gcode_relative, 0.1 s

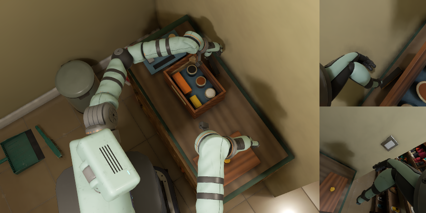R 475 -2 470, 0 0 -100, 100 0 0, 81, tips 13 -10 103, 18 89 104, 3 90 105. L 551 475 136, 0 0 -100, -99 -15 0, 35, tips 13 -15 104, 18 -63 105, 3 -63 105. Base. Camera 273 -203 1615, 0 33 -95, 97 -24 -8

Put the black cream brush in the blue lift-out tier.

T2 G91 G1 X1.5 Y0.7 Z-9.5 A0.0 B0.0 C0.0 S30.8
T2 M100 (thumb) 0.0 -1.0 0.4
